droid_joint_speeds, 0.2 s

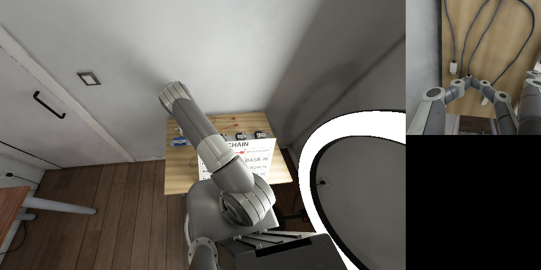R joints -28 71 -23 71 19 52 162, 703 159 31, 0 0 -100, -100 0 0, 0, tips 0 -17 174, 30 116 165, 0 1 175, -30 115 164. Torso joints 885. Base. Camera 8 144 940, 52 -10 -85, -19 -98 0

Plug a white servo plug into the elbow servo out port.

[0.00, -0.02, 0.00, 0.04, 0.01, -0.02, -0.01, 1.00, 0.000, 0.000, 0.000, 0.000, -0.022, 0.019, 0.000, 0.000, 0.000, 0.000, -0.015, 0.010, 0.000, 0.000, 0.000, 0.00]
